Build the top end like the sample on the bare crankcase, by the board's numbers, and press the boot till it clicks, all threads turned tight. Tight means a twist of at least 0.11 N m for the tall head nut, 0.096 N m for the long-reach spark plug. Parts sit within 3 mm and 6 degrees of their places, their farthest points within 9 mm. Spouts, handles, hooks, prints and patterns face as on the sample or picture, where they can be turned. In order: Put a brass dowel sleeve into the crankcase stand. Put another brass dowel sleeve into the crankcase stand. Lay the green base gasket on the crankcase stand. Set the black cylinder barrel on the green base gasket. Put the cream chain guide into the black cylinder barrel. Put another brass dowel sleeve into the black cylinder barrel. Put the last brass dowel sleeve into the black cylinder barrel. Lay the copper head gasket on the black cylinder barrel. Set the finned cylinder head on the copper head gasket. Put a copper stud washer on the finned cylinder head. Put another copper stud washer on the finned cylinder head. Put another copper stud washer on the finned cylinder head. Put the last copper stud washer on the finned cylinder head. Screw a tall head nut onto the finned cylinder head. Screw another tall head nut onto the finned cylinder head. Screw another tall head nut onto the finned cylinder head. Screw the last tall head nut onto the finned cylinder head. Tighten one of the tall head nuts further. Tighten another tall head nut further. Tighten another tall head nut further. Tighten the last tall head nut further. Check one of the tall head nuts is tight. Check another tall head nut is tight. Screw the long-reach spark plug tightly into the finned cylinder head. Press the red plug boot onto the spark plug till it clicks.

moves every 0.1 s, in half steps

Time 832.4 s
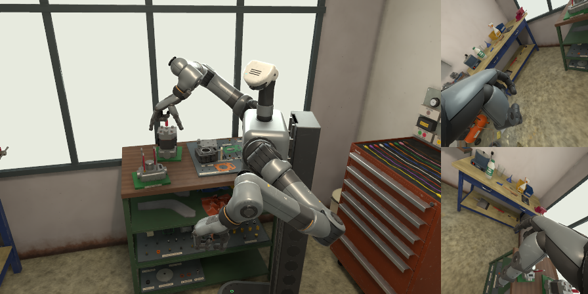C525 R450624556501600497400502504071t517487622i529605624m506544575r487540567e484593645 L496668435500600500597500475010t518472607i526435609m506456575r487460567e587667459

R499512491489496494500
R498516489485496495500
R498518487483496494500e491530514
R498516487482496492500e489534513
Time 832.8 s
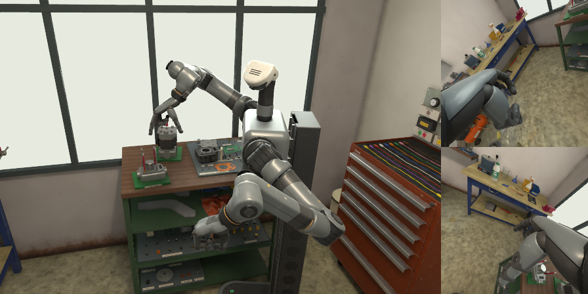C525 R450627553507599485400507500071t517487622i529605624m506544575r487540567e482598647 L496668435500600500597500475010t518472607i526435609m506456575r487460567e587667459

R499518485480494491500e490536516
R499518485476494490500e494538519
R499518485474496491500e495544521
R497516484472496490500
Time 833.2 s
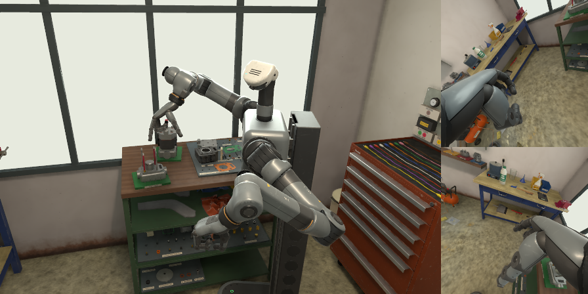C525 R450631549515594468401514495071t517487622i529605624m506544575r487540567e480606651 L496668435500600500597500475010t518472607i526435609m506456575r487460567e587667459

R497514484468496489500
R499512485466496488500
R498510487464498488500e504556527
R496508488462500487500e505562527
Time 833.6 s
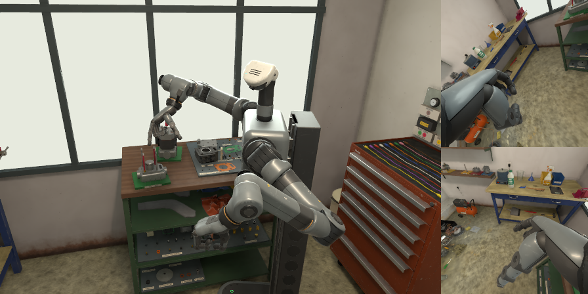C525 R449633545523581446403520488071t517487622i529605624m506544575r487540567e481617656 L496668435500600500597500475010t518472607i526435609m506456575r487460567e587667459

R494504492460502486500e509566529
R495500496458504488500e516564529
R491496501456506487500
R489494507454508486500
